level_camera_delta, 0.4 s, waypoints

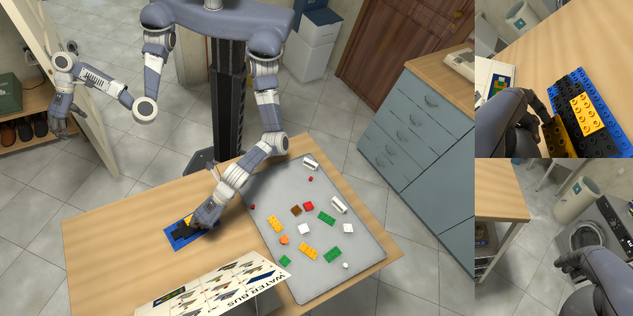R -594 804 699, 0 100 0, -36 0 -93, 96, tips 15 -12 123, 21 106 124, 4 106 125, -13 107 122, -28 104 102. L -76 923 377, 0 100 1, 78 -1 62, 30, tips 16 -17 108, 16 -78 109, 7 -45 63, -11 -43 56, -22 -42 51. Base. Camera 1845, 3 82 58, 100 -4 0

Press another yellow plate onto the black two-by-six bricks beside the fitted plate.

R500500500500500500500 L471516491499511500485t501489497i501511497m500500501r500500500l500500500 B500500500
